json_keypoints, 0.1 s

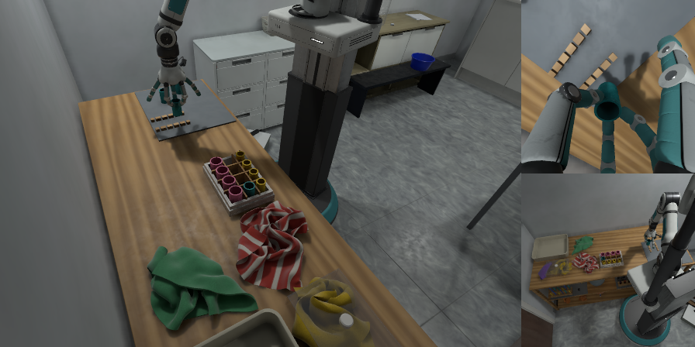R 521 -242 146, 0 -1 -100, 43 91 -1, 31, tips 0 -24 146, 95 -31 142, 14 19 146, -14 19 146, -99 -32 141. Base. Camera 1054 738 769, -54 -50 -68, -71 70 5
{"arm": {"points": [521.5, -241.4, 266.2, 510.3, -265.5, 146.4, 532.1, -219.1, 146.0], "thumb": [0.0, -23.6, 145.6], "index": [95.3, -31.0, 142.2], "middle": [14.1, 18.9, 145.6], "ring": [-13.9, 19.3, 145.6], "little": [-98.6, -32.3, 140.7]}, "base": [0.0, 0.0, 0.000]}

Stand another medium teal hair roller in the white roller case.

{"arm": {"points": [526.9, -176.1, 266.0, 520.2, -193.0, 146.0, 534.4, -159.4, 146.0], "thumb": [0.0, -12.9, 140.7], "index": [91.5, -29.9, 144.5], "middle": [8.8, 12.0, 141.5], "ring": [-8.6, 11.3, 141.1], "little": [-96.9, -31.7, 141.8]}, "base": [-0.1, 0.1, 0.000]}
